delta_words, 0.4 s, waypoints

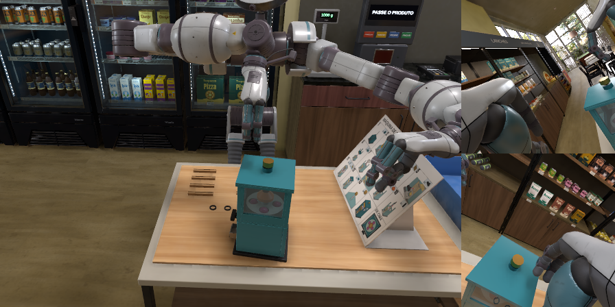R 75 413 857, 0 100 -1, -24 -1 -97, 59, tips 21 18 153, 33 98 154, 9 98 154. L 341 432 628, -53 83 -17, 79 56 26, 2, tips 22 -42 154, 24 -75 155, 9 -54 93. Base. Camera 764, 1 50 87, 100 -1 0

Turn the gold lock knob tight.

R left 29 up 26 away 76 ccw 12 open 1t500500500i500500500m500500500 L right 0 open 1t500500500i500500500m500500500 B500500500
